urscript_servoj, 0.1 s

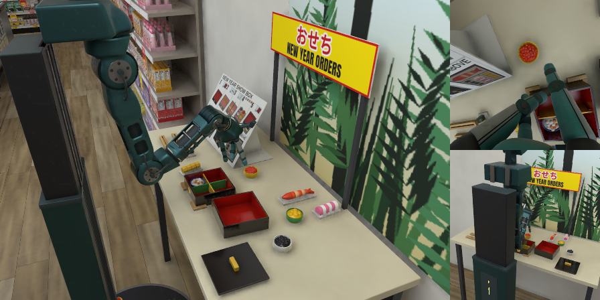R joints -13 2 123 22 -72 149, 471 135 106, 29 10 -95, -67 -68 -28, 70, tips 0 35 135, 43 25 164, -40 23 164. Torso joints 740. Base. Camera 88 -1014 810, 25 83 -49, 96 -29 -2
servoj([-0.2245, 0.0413, 2.1398, 0.3873, -1.2608, 2.6070])
rq_move(133)
set_thumb([0.000, 0.035, 0.135])
set_index([0.043, 0.025, 0.164])
set_middle([-0.040, 0.023, 0.164])
set_torso([0.740])
set_base([0.000, 0.000, 0.0000])

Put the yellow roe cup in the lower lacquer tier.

servoj([-0.2276, 0.2234, 1.9002, 0.3407, -1.3429, 2.6676])
rq_move(131)
set_thumb([0.000, 0.035, 0.136])
set_middle([-0.041, 0.024, 0.164])
